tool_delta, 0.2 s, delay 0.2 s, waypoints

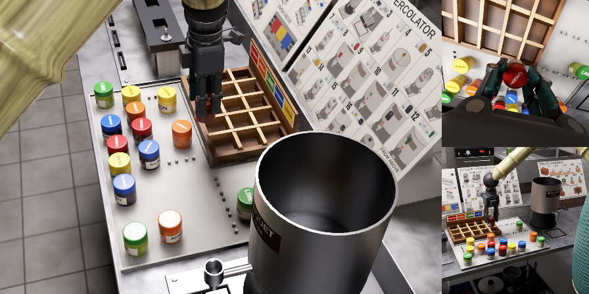R -16 700 869, 0 100 -1, 28 0 -96, 41. Camera 842, 2 69 72, 100 -2 0

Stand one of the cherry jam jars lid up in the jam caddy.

R531460500500502500490
